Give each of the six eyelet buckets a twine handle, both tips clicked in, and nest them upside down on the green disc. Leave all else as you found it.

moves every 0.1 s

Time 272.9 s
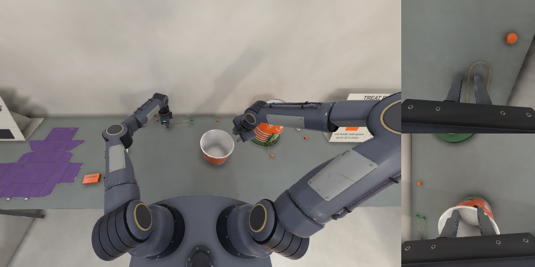C554 R546648350491597522535524410034e590545287 L446693402500600500491500600022e417620330 E500554

hold
L501499499
L501499498500500500478
L500499499
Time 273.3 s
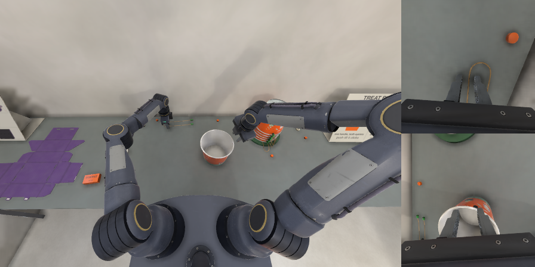C554 R546648350491597522535524410034e590545287 L446693402500600500491500600022e418620330 E500554

hold
hold
hold
hold
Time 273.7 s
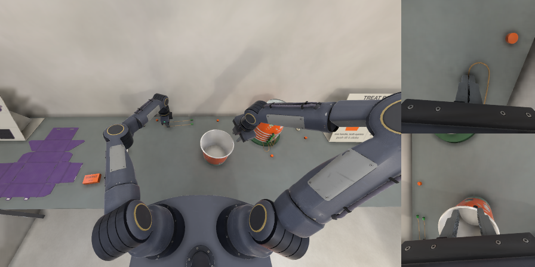C554 R546648350491597522535524410034e590545287 L446693402500600500491500600001e418620330 E500554

hold
hold
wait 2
L500483490500494500500e488494494
L500469481500488500500e478485491
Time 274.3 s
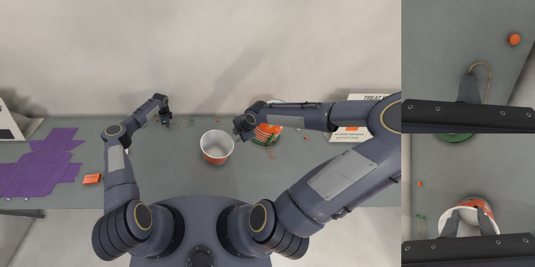C554 R546649350491597522535524409034e590545286 L446690400500600500485500599000e416620329 E500554

L498469473501483500500e470483486
L499484469500481500500e472489484
L498493467500480500500e473493483
L498498465499479500500
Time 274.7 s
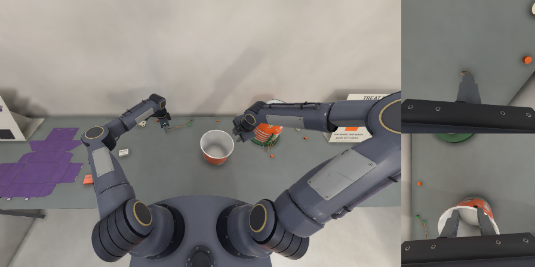C554 R546649350491597522535524410034e590545287 L445684388500600501460499591000e404615323 E500554

L497500463499479500500
L497500462500480499500
L496499459500481499500e475497478
L495499457499481500500e476498478
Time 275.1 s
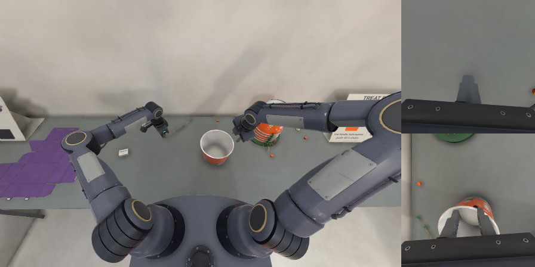C554 R546648350491597522535524410034e590545287 L444683372500600501436500577000e394611315 E500554

L494500454499481500500e477495476
L494499453500481500500e478491475
L494500451499483500500e478493473
L495498453500485500500e479494473
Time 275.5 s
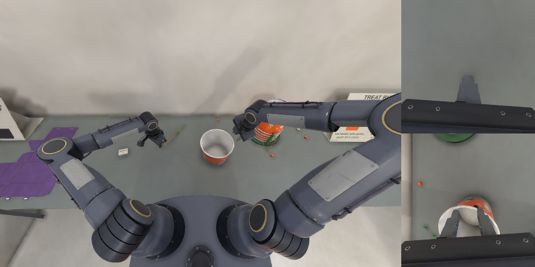C554 R546647350491597522535524410034e590545286 L441682353499600500418499558000e384608304 E500554

L495500452499486499500e480495472
L495501453499487499500e482494472
L494509456499490500500e486500475
L496516462500492500500e490507480
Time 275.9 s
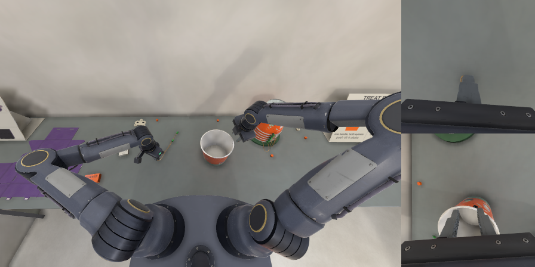C554 R546648350491597522535524409034e590545287 L439685337500600500410500545000e377607293 E500554

L497522471500494500500e492511486
L498523481500496500536e495513492
L499517490e498510497
L500508495e500507499
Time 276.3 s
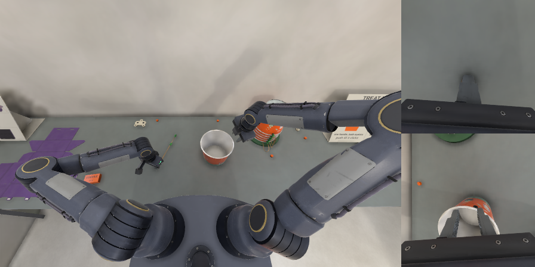C554 R546649350491597522535524410034e590545288 L438694328500600501408500539000e375612289 E500554

hold
hold
hold
hold
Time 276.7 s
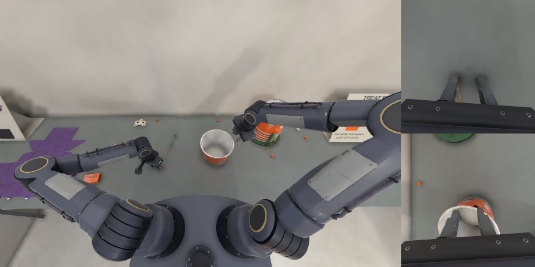C554 R546648351491597522535524410034e590545287 L438693328500600500408500539036e375611289 E500554

hold
hold
hold
hold
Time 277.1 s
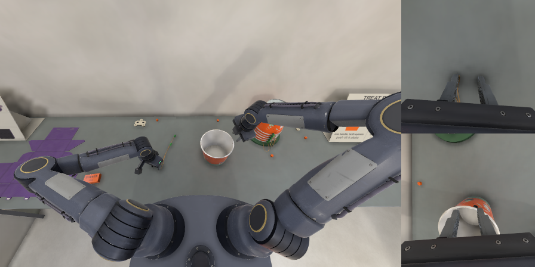C554 R546648351491597522535524410034e590545287 L438693328500600500408500539036e374611289 E500554

R489500504499508501491 L499481500
R477501509498516502500 L496461502500500500489e498472493
R469501512497520503500 L485454509e496468486
R469501512497521503500 L474460514e496474482
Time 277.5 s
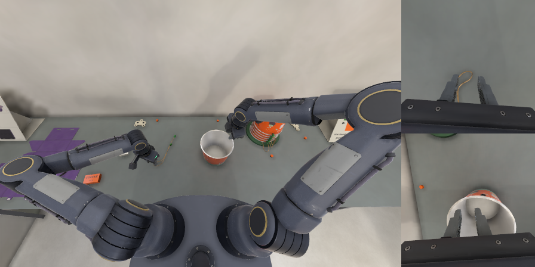C554 R538649354493598521518522404025e585547294 L436682330500600500408500539036e374604286 E500554

R470501511497520502500 L467464517e496476479
R470500511498520502500 L464464519e497478480
R471500511498520503500 L464465519e499483485
R471500511497520503500 L464466519e500486489
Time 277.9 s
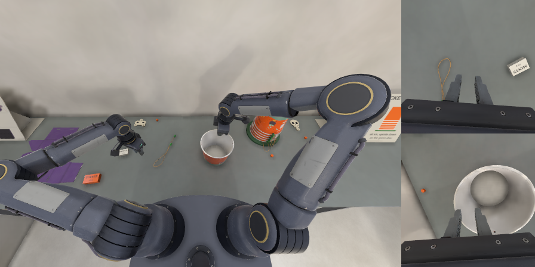C554 R525649359495598518486518403025e577549303 L420666338500600500408500539025e373594277 E500554

R470501511497520503500 L464467519e501487492
R470501511497520502500 L464466520e502487495
R470501511498520502500 L464466519e503489499
R470501511498520503500 L467468517e503491501
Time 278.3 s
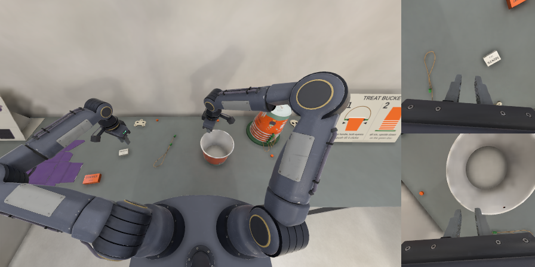C554 R512650364497599515458513410025e566552310 L404652346501600500408500539025e373589274 E500554

R471501511498521503500 L479479511
R471500511497521503500 L492491504
R471500511497520503500
R470501511497520503500
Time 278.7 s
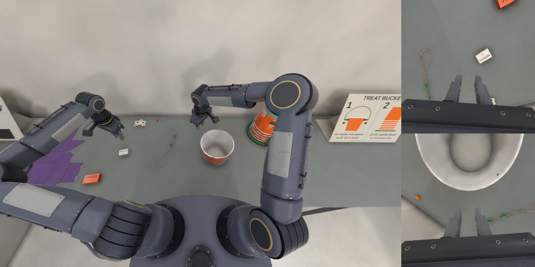C554 R499650369497599512433507426025e555556316 L401649348500600500408500539025e374588275 E500554

R471503510498519503500
R473505510498520502500
R474508509498520502500
R476511509498520502500
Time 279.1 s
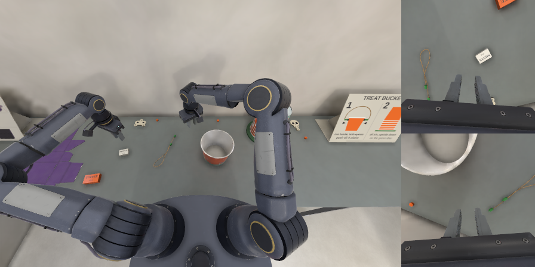C554 R488653373497600509415503448025e544561320 L401649348500600500408500539025e374588275 E500554

R477515509498520502500
R479517508498520501500
R481520507498520500500
R480523507498520500500
